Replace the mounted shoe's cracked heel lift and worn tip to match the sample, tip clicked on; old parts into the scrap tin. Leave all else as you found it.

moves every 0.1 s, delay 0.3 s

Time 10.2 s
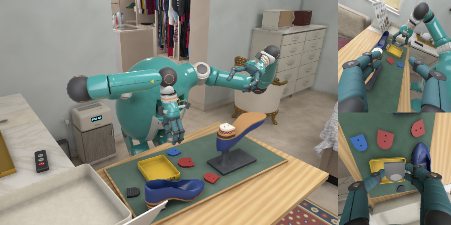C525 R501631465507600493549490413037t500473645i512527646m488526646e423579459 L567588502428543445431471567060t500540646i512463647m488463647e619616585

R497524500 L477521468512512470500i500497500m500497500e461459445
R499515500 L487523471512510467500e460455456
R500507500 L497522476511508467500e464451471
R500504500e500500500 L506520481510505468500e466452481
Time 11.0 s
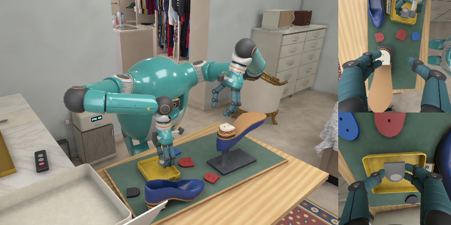C525 R494653463500600500548500412037t500473645i512528646m488526646e420587458 L550604476476597493445492583057t500538645i512464646m488464646e592581540

L501507499500500497500e499495502
L501504500e500495502
L500502500e500496501
L500501500500500500500
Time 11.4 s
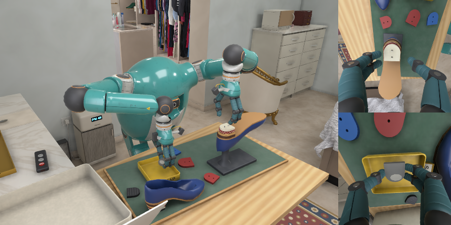C525 R494653463500600499548499412037t500473645i512528646m488526646e420586458 L554611473500600500445500584057t500538645i512464646m488464646e585573537

hold
R500500500501500500500 L500500500
R500500500
hold
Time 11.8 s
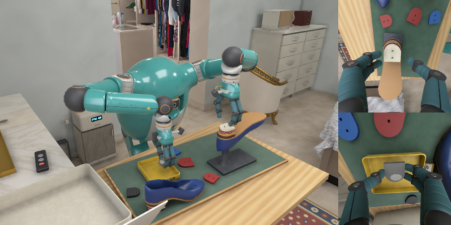C525 R494653463500600499548499412037t500473645i512528646m488526646e420586458 L554612473500600500446500584057t500538645i512464646m488464646e585572538

R500503500 L501502499
R500507501500499500500 L503505497500499500500
R500511501 L503509496
R500514501500499500500 L501513498
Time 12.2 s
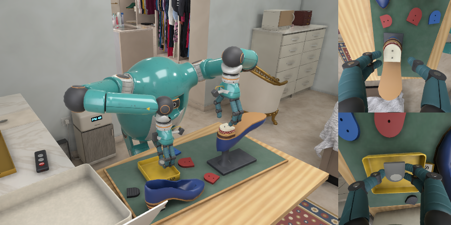C525 R494653463500600500548500412037t500473645i512528646m488526646e420586458 L554612473500600500446500584057t500538645i512464646m488464646e585572538

R500514501 L500513500
R500511500 L501510500
R500506500 L501505500
L500503500
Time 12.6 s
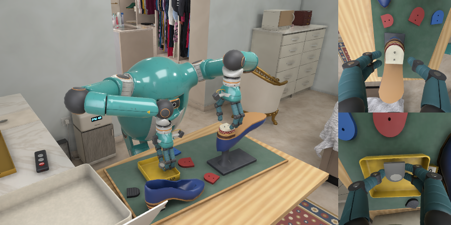C525 R494657464500600500549500413037t500473645i512528646m488526646e421588458 L555615471500600500445500584057t500538645i512464646m488464646e585574537

hold
L500501500
hold
hold
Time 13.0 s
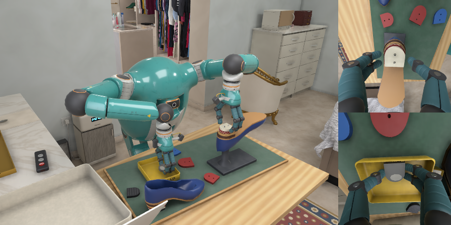C525 R494661464500600500549500413037t500473645i512528646m488526646e421590458 L556618471500600500445500583057t500538645i512464646m488464646e586576537

Rt500513496 Lt500499500i500501500m500501500
Rt500506499i500495499m500496499 Lt500491500i500509500m500509500
R500499500t500499500i500501500m500501500 Lt500488500i500512500m500512500
Rt500498500i500502500m500502500 Lt500488500i500512500m500512500
R500498500t500498500i500503500m500503500 Lt500499500i500500499m500501500
R500494500t500497500i500504500m500504500 Lt500495498i500502499m500503499
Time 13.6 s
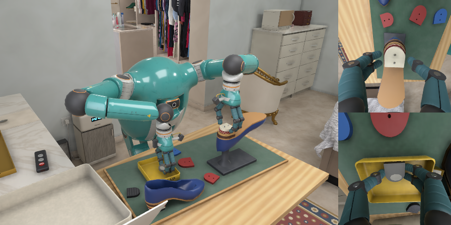C525 R494661464500600500549500413037t500473645i512528647m488526646e421590458 L556618471500600500445500584053t500535645i512466646m488466646e586576537

R500487500t500492500i500508500m500508500 L500500500t500490497i500506498m500506498
R501477500t500491500m500509500 L500495500t500488496i500508498m500508497
R503467500499499499500i500505500 L500489500t500488497i500510498m500510498
R508457502497499498500 L500484500499499500500t500488497m500510498
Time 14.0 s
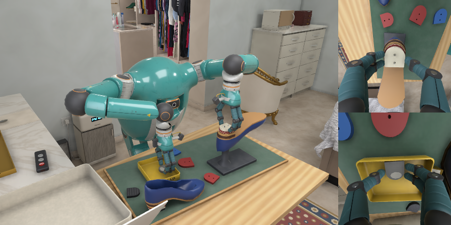C525 R494659464500600500549500413045t500469646i512532647m488530647e421588458 L556618471500600500445500583042t500530646i512471646m488471647e586576537

R516450503494499495500e506480503 L501481502497497500500
R525449505489499490500i500501500e508479503 L505479507491494499500
R532453507485499486500e510480503 L508480512483490497500
R538460508484499483500 L513481518476485497500
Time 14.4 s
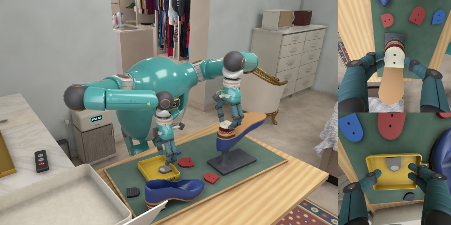C525 R496646464502600498550497413059t500461646i512537647m488538647e421584459 L555615471500600500445500583041t500529645i512472646m488471646e585574538

R543466508485498482500 L516485524474481499500
R546470508488498483500 L519488529476477502500
R547476507492498485500 L522491531479474505500
R546481506499498493500 L523495531482475506500
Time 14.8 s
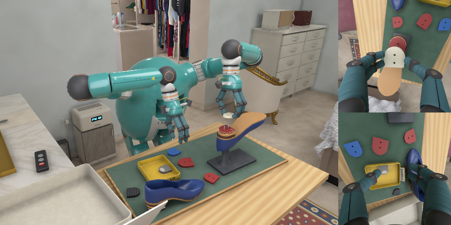C525 R511624467524594477547467418060t500461646i512538647m488538647e427575460 L560605477506596472431524568041t500529645i512472646m488471646e599568555

R544485505506498502500e546493500 L521500529485478507500
R541489503511498512500e555489505 L517505523489483506500
R537492502515499519500 L513509517492488505500
R534495503515499521500 L509510511495492503500
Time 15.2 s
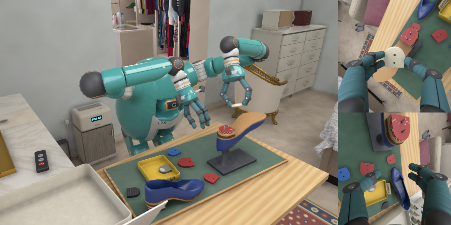C525 R532614469539588471543455422060t500461646i512538647m488538647e443572459 L569601489515584448411535530041t500529645i512472646m488471646e611569575

R533498503514500520500 L505510506498496502500
R529503503510500516500 L502507502499498501500
R521510502506500510500
R512516500503500505500 L499501500
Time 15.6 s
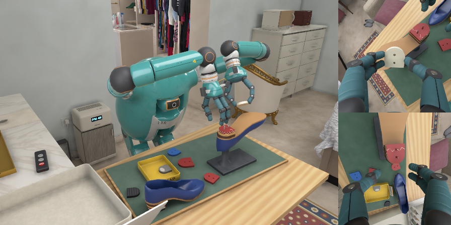C525 R547611471513599491553485417060t500461646i512538647m488538647e471570465 L574604496519579441406531511041t500529645i512472646m488471646e614572583

R504518499
R501517499
R500512500
R500507500
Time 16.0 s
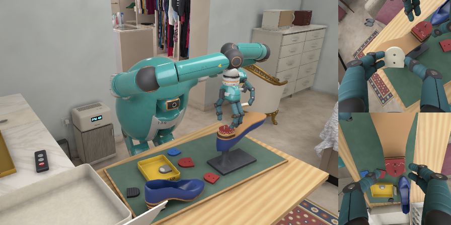C525 R555616473499600500555501416060t500461646i512538647m488538647e482574469 L574606496519578441405531510041t500529645i512472646m488471646e614572583

R500504500
hold
R500501500
hold
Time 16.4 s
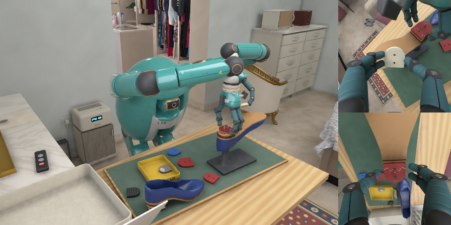C525 R555620473500600500554500416060t500461646i512538647m488538647e482575468 L574606496519578441405531510041t500529645i512472646m488471646e614572583

hold
Rt500509500i500492500m500492500
Rt500512500i500488500m500488500
Rt500512500i500488500m500488500
Rt500505500i500496500m500492500
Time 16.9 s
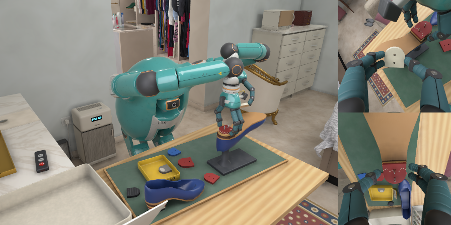C525 R555621473500600500554500416057t500463646i512537647m488537647e482576468 L574606496519578441405531510041t500529645i512472646m488471646e614572583

Rt500505498i500497499m500498499
Rt500511497i500494498m500495498
Rt500514496i500491498m500492498
Rm500491498
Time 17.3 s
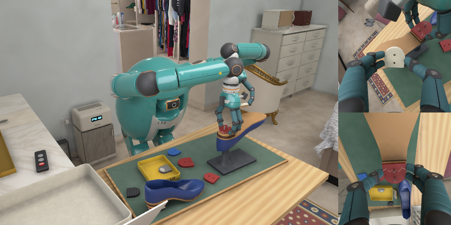C525 R555621473500600500554500416046t500468647i512531647m488530647e481576468 L574606496519578441405531510041t500529645i512472646m488471646e614572583

R500497500t500513497i500490498m500490498
R500492500
R500486500
R500482500
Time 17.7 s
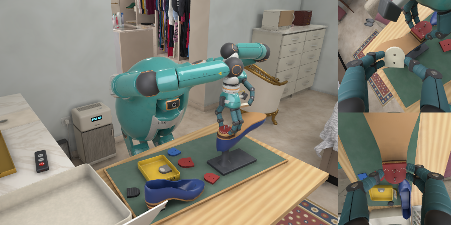C525 R555621473500600500554500416045t500469645i512531647m488531647e482575468 L574606496519578441405531510041t500529645i512472646m488471646e614572583

R494481499499500498500
R485482498498500496500e478487494
R473487495495501492500
R463493494491501487500
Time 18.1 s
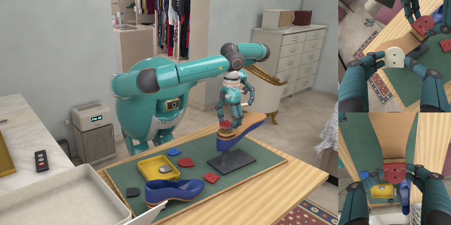C525 R554614472501600499554499416045t500469645i512531647m488531647e481572469 L574606496519578441405531510041t500529645i512472646m488471646e614572583

R456499493489501484500
R451504493488501486500
R446508493489501489500
R443514491495501498500
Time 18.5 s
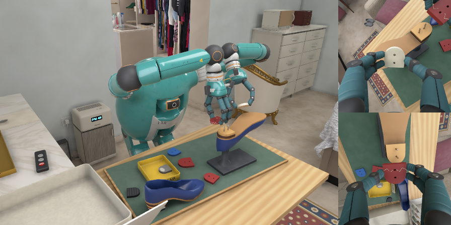C525 R542610470515598489552483416045t500469645i512531647m488531647e466569464 L574606496519578441405531510041t500529645i512472646m488471646e614572583

R442519490502501507500e450507502
R445525490507502512500e459507504
R448531490509502513500e464511504
R453538490511501513500e471514503
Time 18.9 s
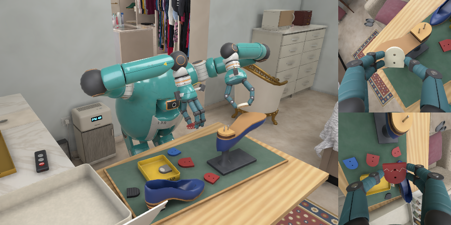C525 R516615465523595479548470418045t500469645i512531647m488531647e431573460 L574606496519578441405531510041t500529645i512472646m488471646e614572583

R459543491512501511500
R468547493510501508500
R477548495507501506500
R486543497
